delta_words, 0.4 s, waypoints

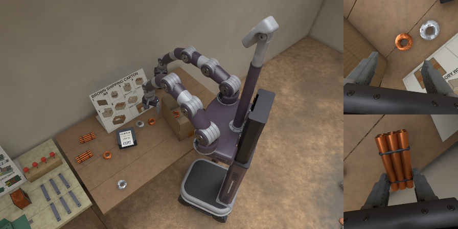R -114 1408 1459, -20 97 14, -97 -18 -17, 46. L -148 1344 1106, 1 100 2, -94 0 35, 85. Base. Camera 1494, -1 78 62, 100 1 0

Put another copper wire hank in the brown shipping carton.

R up 1 near 1 tipaway 0 close 9 L left 7 down 78 tipnear 1 cw 14 B500500500
